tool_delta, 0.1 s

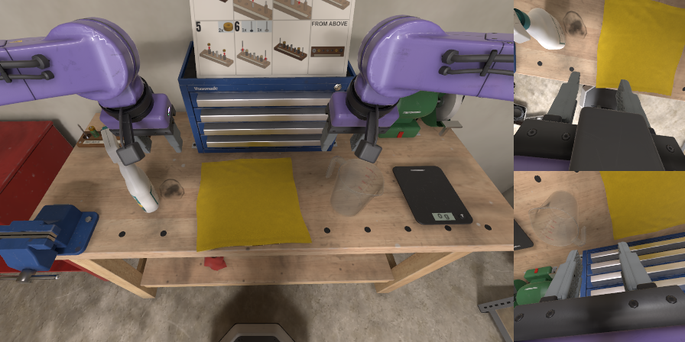R 165 337 335, 0 96 28, -100 0 0, 49. L -187 338 332, -1 96 28, 100 0 3, 51. Base. Head 0 52. Camera 1541, 0 79 62, 100 0 0

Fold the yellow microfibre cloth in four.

R476515549500492501500 L520507548503508493500 B500500500
